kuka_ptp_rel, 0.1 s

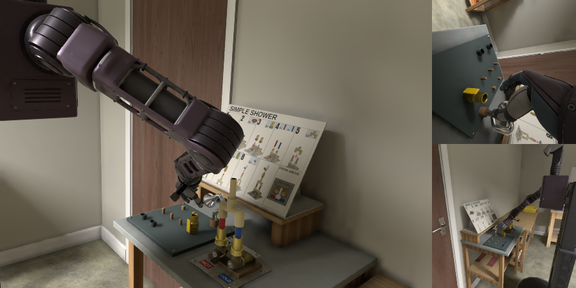R joints 53 43 -98 104 18 -23 -5, 450 -43 104, 57 1 -82, -1 100 0, 40, tips 12 13 105, 20 66 105, 6 65 105, -8 34 56, -18 33 50. Torso joints 830. Base. Camera -124 -842 513, 61 76 -23, 79 -62 6

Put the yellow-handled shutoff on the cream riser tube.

PTP_REL {A1 -0.84, A2 -0.49, A3 0.26, A4 -1.34, A5 -0.57, A6 0.80, A7 -0.05}
